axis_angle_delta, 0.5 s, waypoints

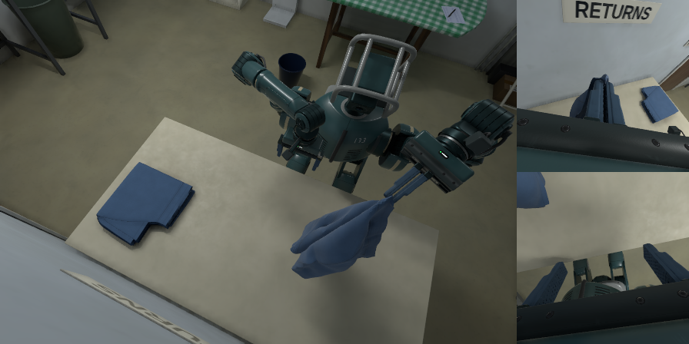R 334 -113 1138, 0 0 -100, 0 -100 0, 110. L 516 96 1438, 78 -45 -43, -50 -87 1, 3. Base. Camera 822 -65 1915, -44 -16 -88, -41 91 4

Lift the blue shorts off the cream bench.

right position: 0.0 0.0 0.0
left position: 0.0 0.0 0.0; rotation: -0.59 -0.77 0.23 0.2; gripper: 0.2
base: -0.1 0.0 0.0
